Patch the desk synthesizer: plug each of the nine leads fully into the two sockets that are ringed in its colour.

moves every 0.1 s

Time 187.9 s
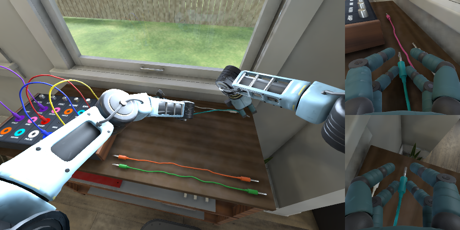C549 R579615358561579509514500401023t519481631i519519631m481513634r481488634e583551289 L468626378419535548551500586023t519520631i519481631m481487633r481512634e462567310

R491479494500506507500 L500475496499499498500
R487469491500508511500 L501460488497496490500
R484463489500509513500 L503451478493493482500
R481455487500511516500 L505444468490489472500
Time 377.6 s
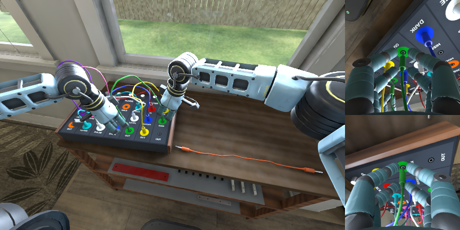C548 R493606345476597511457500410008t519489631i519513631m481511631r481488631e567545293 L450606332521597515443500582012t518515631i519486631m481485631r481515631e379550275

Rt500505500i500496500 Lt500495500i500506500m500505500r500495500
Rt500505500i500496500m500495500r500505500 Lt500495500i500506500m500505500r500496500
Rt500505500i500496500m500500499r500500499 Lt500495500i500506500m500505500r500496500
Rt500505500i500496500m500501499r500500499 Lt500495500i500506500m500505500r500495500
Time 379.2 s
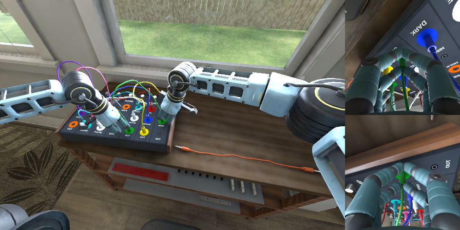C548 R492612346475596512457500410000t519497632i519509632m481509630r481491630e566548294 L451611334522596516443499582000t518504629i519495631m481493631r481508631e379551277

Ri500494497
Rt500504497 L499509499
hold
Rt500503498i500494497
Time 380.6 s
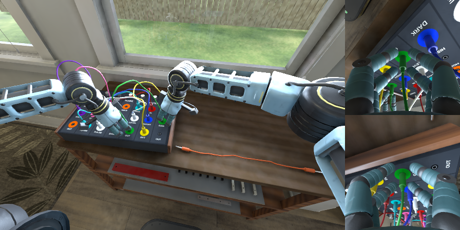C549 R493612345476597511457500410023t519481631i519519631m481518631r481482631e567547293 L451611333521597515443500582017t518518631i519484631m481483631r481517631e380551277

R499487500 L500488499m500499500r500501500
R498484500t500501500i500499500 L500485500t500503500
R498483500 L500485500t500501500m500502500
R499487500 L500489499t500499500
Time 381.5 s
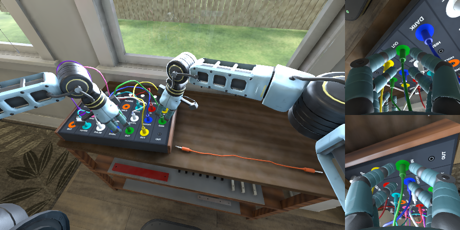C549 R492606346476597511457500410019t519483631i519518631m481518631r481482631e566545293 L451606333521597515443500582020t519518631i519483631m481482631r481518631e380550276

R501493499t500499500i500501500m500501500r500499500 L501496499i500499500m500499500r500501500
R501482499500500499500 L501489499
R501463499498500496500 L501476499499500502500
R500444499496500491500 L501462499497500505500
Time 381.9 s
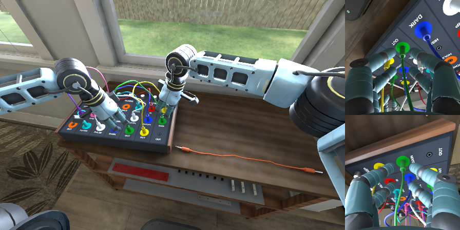C549 R492599346479597510457500410021t519482631i519519631m481519631r481481631e565543292 L451601333520597514443500582020t519518631i519482631m481482631r481519631e380549276

R499437499495500489500 L502452499495500507500e512477516
R499443498495500490500 L502447500494500509500
R499460498496500492500 L502451500494500508500
R500477498 L502460499495500507500
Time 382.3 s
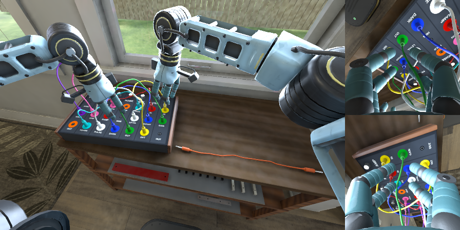C549 R492582346489599505457500410021t519482631i519519631m481519631r481481631e555535291 L451585333512599508443500582020t519518631i519482631m481482631r481519631e384542281

R501490498 L502473499497500505500
Lr500499500
hold
hold
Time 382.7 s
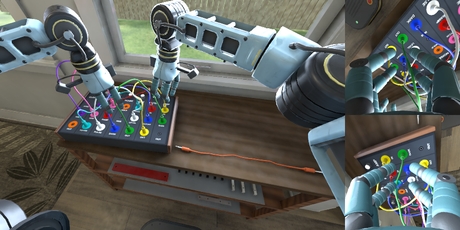C549 R492581346491599504457500410021t519482631i519519631m481519631r481481631e553534290 L451580333509599506443500582020t519518631i519482631m481482631r481518631e386538284

hold
R501491499 L500490499
R501482499 L501482499
R501475498 L501475499
R501475498 L501475498
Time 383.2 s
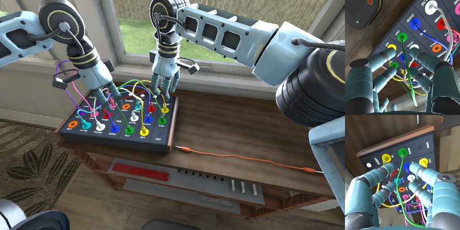C549 R492576346491599505457500410021t519482631i519519631m481519631r481481631e552532290 L451576333509599506443500582020t519518631i519482631m481482631r481518631e387537284

R501482498 L501482498
hold
L501496499
hold
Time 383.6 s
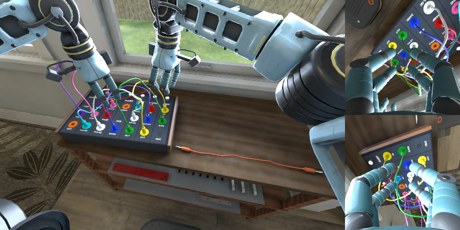C549 R492572346491599505457500410021t519482631i519519631m481519631r481481631e551530289 L451572333509599506443500582020t519518631i519482631m481482631r481518631e388536284

hold
hold
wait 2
R501498499 L501498499
R501491499 L501490499
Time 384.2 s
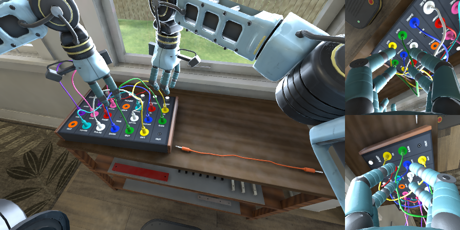C549 R492572346491599505457500410021t519482631i519519631m481519631r481481631e551530289 L451572333509599506443500582020t519518631i519482631m481482631r481518631e388536284

R501482498 L501482499
R501476498 L501476499
R501475498 L501475498
R501482498 L501481498
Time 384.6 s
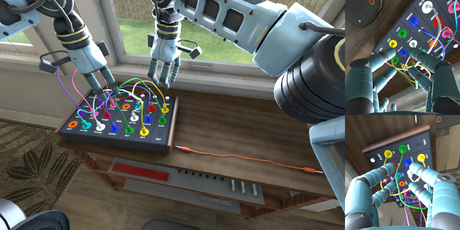C549 R492566346491599505457500410021t519482631i519519631m481519631r481481631e548528288 L451565333509599506443500582020t519518631i519482631m481482631r481518631e389534285

R501490498
hold
hold
hold
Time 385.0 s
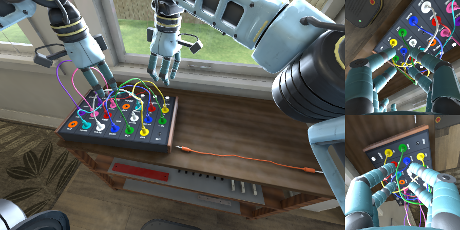C549 R492563346491599505457500410021t519482631i519519631m481519631r481481631e547527287 L451563333509599506443500582020t519518631i519482631m481482631r481518631e389533285

R501484498 L501484499
R501470498 L501470499
R501461498 L501458499
R501470497 L501457498e512481503
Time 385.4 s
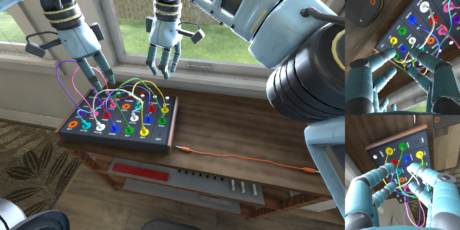C549 R492556346490599504457500410021t519482631i519519631m481519631r481481631e542525285 L451556333509599506443500582020t519518631i519482631m481482631r481518631e391530286

R501483497 L501469498e509485502
L501482499
L501493499
hold
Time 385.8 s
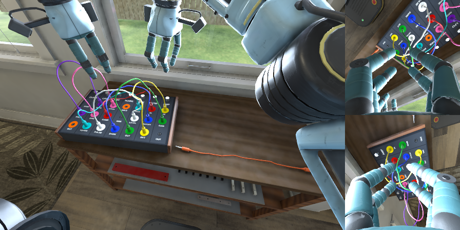C549 R492552346491599504457500410021t519482631i519519631m481519631r481481631e538525284 L451548333509599506443500582020t519518631i519482631m481482631r481518631e393527286

hold
hold
hold
hold
R502500497
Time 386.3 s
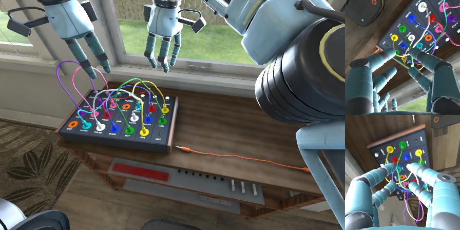C549 R492552346491599505457500410021t519482631i519519631m481519631r481481631e538525284 L451548333509599506443500582020t519518631i519482631m481482631r481518631e393527286

hold
hold
hold
hold
B500499500
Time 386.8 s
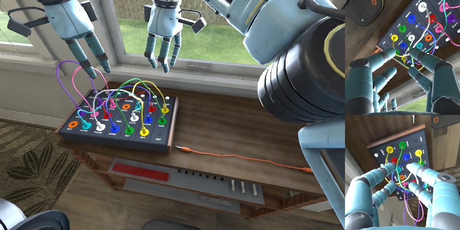C549 R492552345491599505457500410021t519482631i519519631m481519631r481481631e539524284 L451548333509599506443500582020t519518631i519482631m481482631r481518631e393527286

B501493500
R502500498 B504481500
B506468499
B508456499
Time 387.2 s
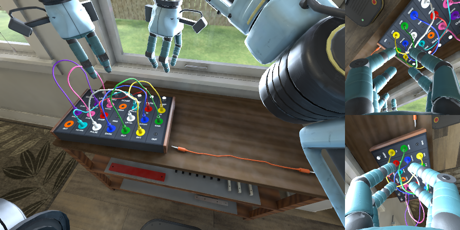C549 R493552346491600505457500410021t519482631i519519631m481519631r481481631e542524284 L452548333509599506443500582020t519518631i519482631m481482631r481518631e396527286

B510447499
B511442499
B511440498
B511440498
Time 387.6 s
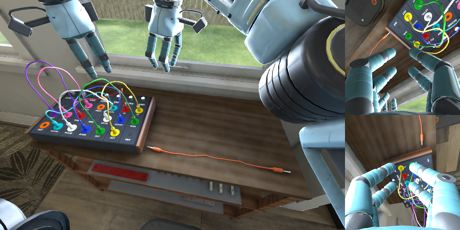C549 R492552345491599505457500410021t519482631i519519631m481519631r481481631e542524284 L452548333508599506443500582020t519518631i519482631m481482631r481518631e396527286

B511444499
B509451499
B507461499
B505473499
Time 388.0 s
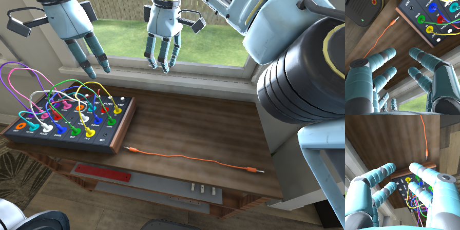C549 R492552345490599504457500410021t519482631i519519631m481519631r481481631e537524284 L451548333508599506443499582020t519518631i519482631m481482631r481518631e391527286

B503486500
hold
hold
hold
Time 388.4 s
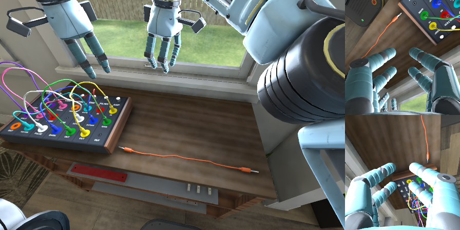C549 R492552345491599505457500410021t519482631i519519631m481519631r481481631e539524284 L451548333509599506443500582020t519518631i519482631m481482631r481518631e393527286

hold
hold
R509506494500499497500t500499500r500499500 L503499497500505503500t500501500i500499500m500499500r500501500
R514514488499497493500 L501499494499511507500
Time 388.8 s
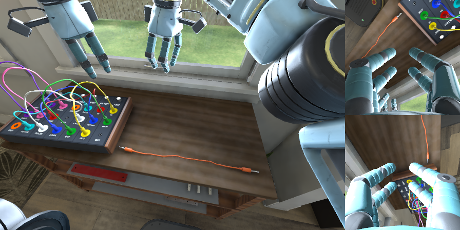C549 R493552345491600505457500410021t519481631i519519631m481519631r481481631e540524284 L451548333508599506444499583020t519518631i519481631m481481631r481518631e393527286

R526526479498494487500 L501499490499521513500e510489504
R538535472497492483500 L503500486499529518500e514480501
R547543466496490479500 L504505484498535522500e515474496
R552548463495490476500 L504513482498537523500e515472492
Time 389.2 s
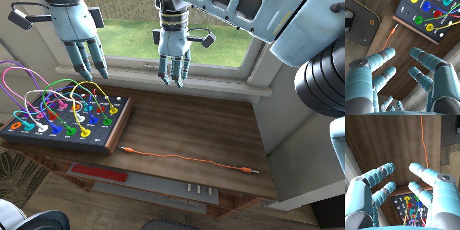C549 R503563338508600502465505407022t519481631i519519631m481519631r481480631e555524286 L452549329492600505470493595022t519519631i519481631m481481631r481519631e397522286

R553551461495489474500e535498498 L502533482497537524500e510481494
R553552461494489474500e529496496 L501554483498536523500e506494501
R554553461494489474500e524496496 L500573485498532520500e503507509
R554553461494489473500e516493494 L501583487498527516500e504514516
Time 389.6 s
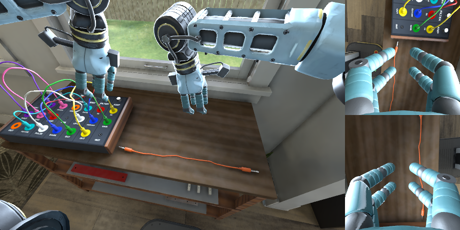C548 R523582325539592500480509402022t519481631i519519631m481519631r481480631e567522285 L451567324468594512515493599022t519519631i519481631m481481631r481519631e399519287

R555553461494489473500e510495496 L502586487498523514500
R555553460494489473500e505499498 L502583488498521512500e509521524
R555553460494489474500 L501569489499517509500
R554553461495489474500 L501551492499513506500
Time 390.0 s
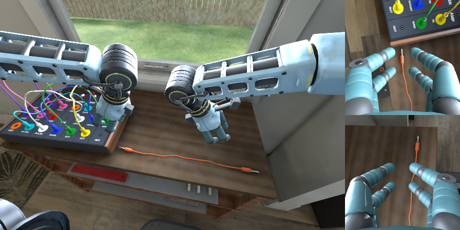C548 R538597314561579501493507400022t519481631i519519631m481519631r481480631e569522285 L451590322459589517536499593022t519519631i519481631m481481631r481519631e402524293

R552550462495489475500 L501530494
R548547465495490476500 L501514497500504502500
R539537471496492481500
R529527479497494486500
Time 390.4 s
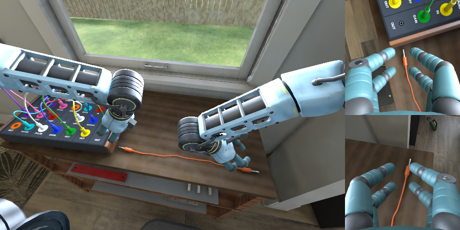C548 R554612303579561506506502400022t519481631i519519631m481519631r481480631e567527288 L451598321457588520542500591022t519519631i519481631m481481631r481519631e403526296

R517516487499496492500
hold
hold
hold
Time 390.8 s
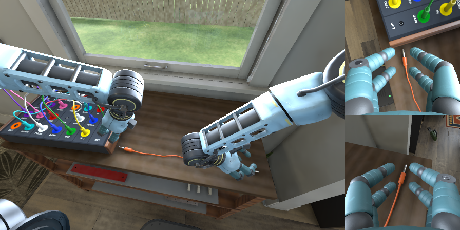C548 R559616300583555508509501400022t519481631i519519631m481519631r481480631e565530289 L451598321457588520542500591022t519519631i519481631m481481631r481519631e403526296

R501500499
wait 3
R500500500 L500499499
R499500500
hold
R500499500
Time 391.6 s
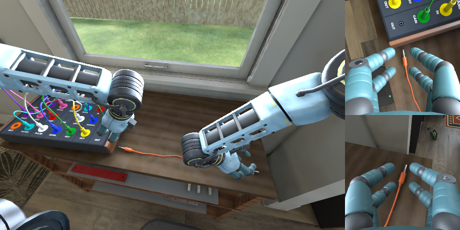C548 R558616300583555508509500400022t519481631i519519631m481519631r481480631e565530289 L451598321457588520542500591022t519519631i519481631m481481631r481519631e403526296

hold
hold
hold
R507507500500500495500
R515516501501501489500
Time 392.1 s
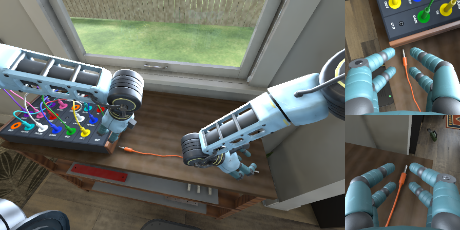C548 R560617300585553508509500400022t519481631i519519631m481519631r481480631e565530289 L451598321457588520542500591022t519519631i519481631m481481631r481519631e403526296

R522527502501502483500
R525534503502502481500
R520534502501501485500
R512529501
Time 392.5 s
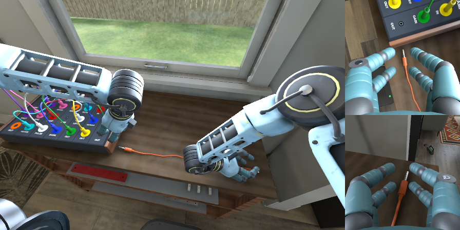C549 R567626301593536506507500400022t519481631i519519631m481519631r481480631e558542293 L451598321457588520542500591022t519519631i519481631m481481631r481519631e403526295

R506519500
R502510499
hold
hold
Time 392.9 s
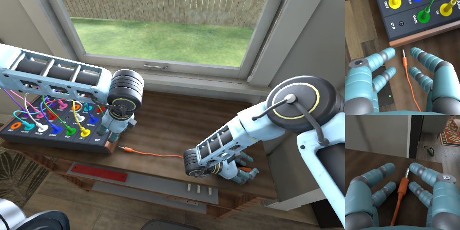C548 R568630302594534507507500400022t519481631i519519631m481519631r481480631e556546294 L451598321457588520542500591022t519519631i519481631m481481631r481519631e403526296

Rm500501500
hold
Rt500504500i500496500m500496500r500505500
hold
Rt500504500i500496500
Rt500504500i500496500m500495500r500506499
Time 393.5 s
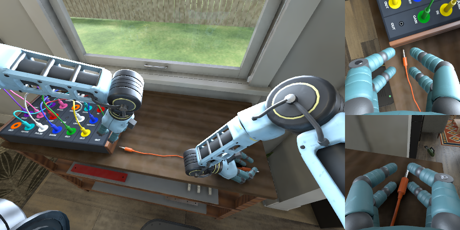C548 R568630302594534507507500400014t519485631i519515631m481516631r481481632e556546294 L451598321457588520542500591022t519519631i519481631m481481631r481519631e403526296

Rt500504500i500496500m500495500r500506499
Rt500504500i500496500r500506499
Rt500505500i500496500m500495500r500506499
Rt500504500i500496500m500494500r500506500
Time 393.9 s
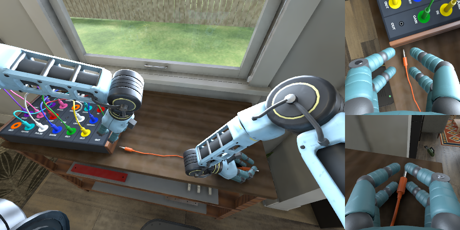C548 R567630302594534507507500400005t519490631i519511631m481513632r481485631e556546294 L451598321457588520542500591022t519519631i519481631m481481631r481519631e403526296

Rt500505500i500496500m500499500r500501500
Rt500505500i500496500
Ri500496500
Rt500503498i500495498m500491497r500508497
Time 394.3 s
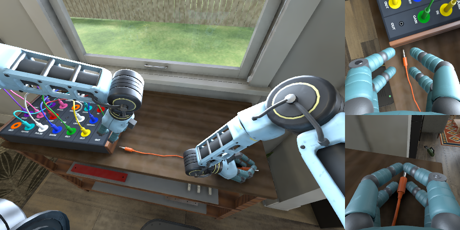C548 R567630302594534507507500400000t519494631i519508631m481513632r481485631e556546294 L451598321457588520542500591022t519519631i519481631m481481631r481519631e403526296

Rt500514492i500478487m500474487r500526488
Rt500509495i500484492m500480492r500519492
Rt500502499i500495498m500491497r500507498
Rt500499500i500498499m500493498r500505499
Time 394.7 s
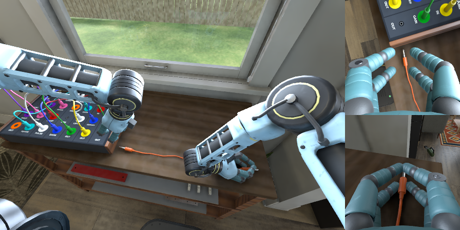C548 R567630302594534507507500400000t519495630i519507631m481513632r481487631e556546294 L451598321457588520542500591022t519519631i519481631m481481631r481519631e403526296

Ri500498499
Rr500505498
R502498499
R502493499
R501490499t500502499m500493497
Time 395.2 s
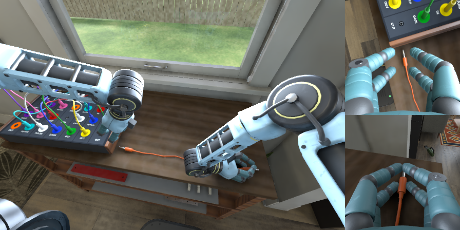C548 R568629302594535507507500400000t519493630i519507631m481513632r481486631e557545293 L451598321457588520542500591022t519519631i519481631m481481631r481519631e403526296

R500491499r500506498
hold
hold
hold
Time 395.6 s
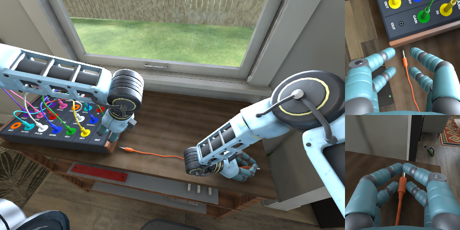C548 R567627302594535507507500400000t519494630i519507631m481512632r481486631e557544293 L451598321457588520542500591022t519519631i519481631m481481631r481519631e403526296

hold
Rt500487501i500513500m500495499r500507499
Rm500492499r500511499
Rm500490498r500513499
Rm500486496r500514497
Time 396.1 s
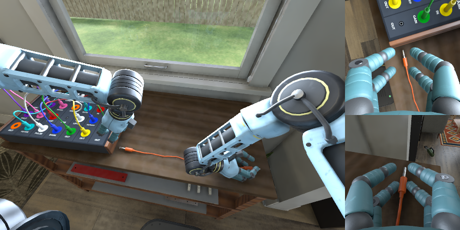C548 R567627302594535507507500400020t519482631i519518631m481514633r481488633e557544293 L451598321457588520542500591022t519519631i519481631m481481631r481519631e403526296

Rm500482493r500517494
Rm500480491r500517492
hold
hold
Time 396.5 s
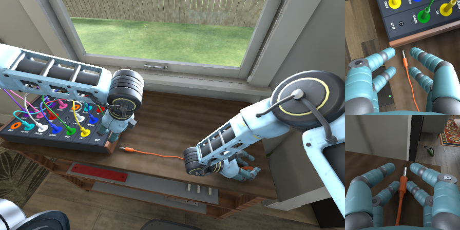C548 R567627302594535507507500400023t519481631i519520631m481513633r481488633e557544293 L451598321457588520542500591022t519519631i519481631m481481631r481519631e403526296

hold
R501499499 L501500499
R501495499500500505500 L503505498502500504500
R501491499500500511500 L507511496504500509500
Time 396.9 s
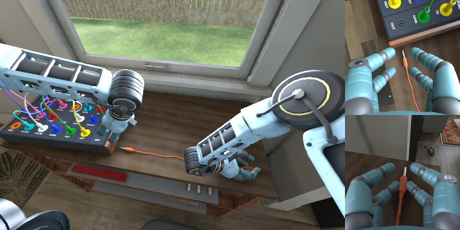C548 R568627302593536507507500400023t519481631i519520631m481513633r481488633e558543293 L451598321456588520542500591022t519519631i519481631m481481631r481519631e404526296

R501484499499500520500 L513521493507499516500
R501478499498500527500 L519530490510499522500
R501474499498500531500 L523536489512500526500
R500473499498500532500e568464467 L523537489513501527500
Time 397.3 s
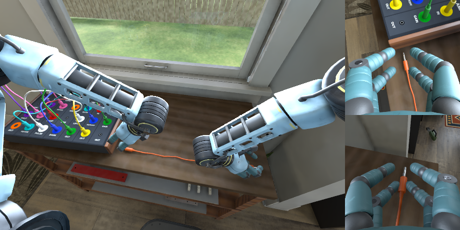C549 R567621301581559506507500400023t519481631i519520631m481513633r481488633e571531288 L456606319438574527541501591022t519519631i519481631m481481631r481519631e424526306

R500476499498500527500e564480468 L520531490511501523500
R500481499499500521500e552491472 L515523491509501516500
R500489499499500513500 L509514494505501509500
R499494500
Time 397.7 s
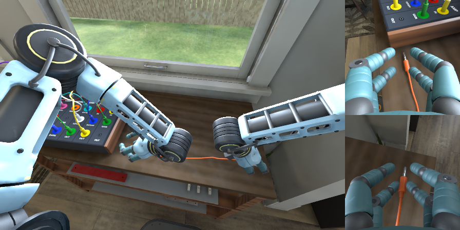C548 R566616301562578505507500400023t519481631i519520631m481513633r481488633e588525279 L460615316424555535542500591022t519519631i519481631m481481631r481519631e445535312

hold
hold
hold
hold
hold
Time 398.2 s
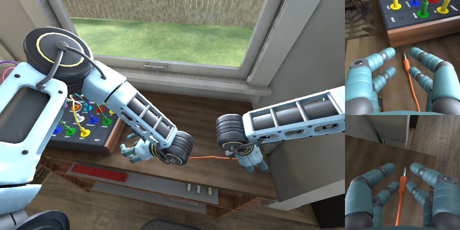C548 R567615302561579504507500400023t519481631i519520631m481513633r481488633e590525278 L461615316424554535542500591022t519519631i519481631m481481631r481519631e447535312

hold
L498499500
hold
hold
L499500499
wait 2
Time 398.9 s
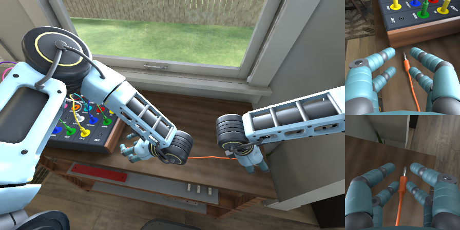C548 R567615302561579504507500400023t519481631i519520631m481513633r481488633e590525278 L460615316424554535542500591022t519519631i519481631m481481631r481519631e446535312

L496507504503501505500
L493515508505503510500
L489526513507504515500
L488532516508505516500
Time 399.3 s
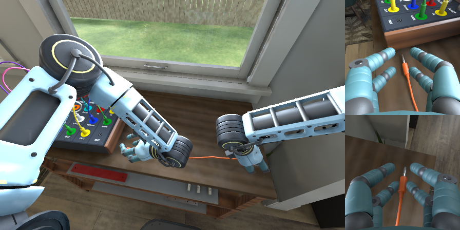C548 R567615302561579504507500400023t519481631i519520631m481513633r481488633e590525278 L458619319420546539544501590022t519519631i519481631m481481631r481519631e451539312

L490533513507504513500
L494529507
L497519502
hold
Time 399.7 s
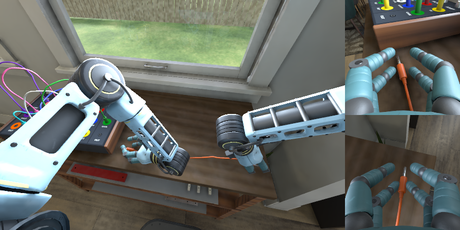C549 R567615302561579504507500400023t519481631i519520631m481513633r481488633e590525278 L456629322417534544546500589022t519519631i519481631m481481631r481519631e458549312

hold
hold
hold
Lt500494500i500505500m500506500r500495500
hold
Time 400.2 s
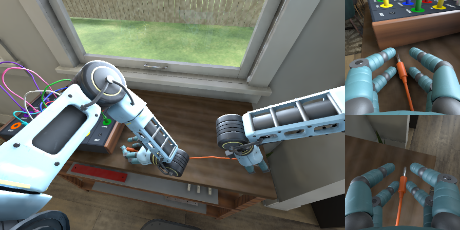C548 R567615302561579504507500400023t519481631i519520631m481513633r481488633e590525278 L456629322417534544547500588018t519516631i519482631m481483631r481517631e458550313

Lt500494500i500505500r500495500
Lt500494500i500505500m500506500r500495500
Lt500494500i500505500m500506500r500495500
Lt500494500i500505500m500501500r500500499
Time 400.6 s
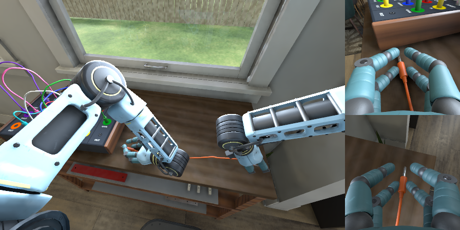C548 R567615302561579504507500400023t519481631i519520631m481513633r481488633e590525278 L456629322417534544547500588004t519509631i519488631m481487632r481514632e458550313

Lt500494500i500505500m500500499r500500499
Li500505500
Li500505500
Lt499495497i500506497m500509497r500494498
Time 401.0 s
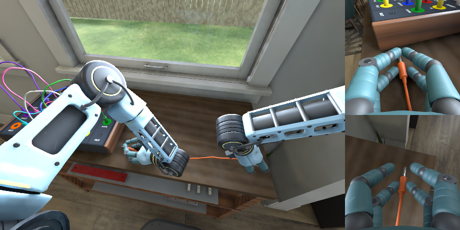C548 R567615302561579504507500400023t519481631i519520631m481513633r481488633e590525278 L456629322417534544547500588000t519505632i519492632m481486631r481515631e458550313

Lt499491495i500512493m500515494r500488495
Lt500496498i500504497m500507498r500495499
Li500504498
hold
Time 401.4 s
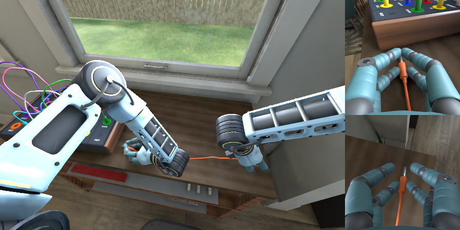C548 R567615302561579504507500400023t519481631i519520631m481513633r481488633e590525278 L456629322417534544547500588000t519504631i519492631m481488631r481514631e458550313

Lt500498498i500504498
L499494499t500498499
L499489499r500495498
L500489499
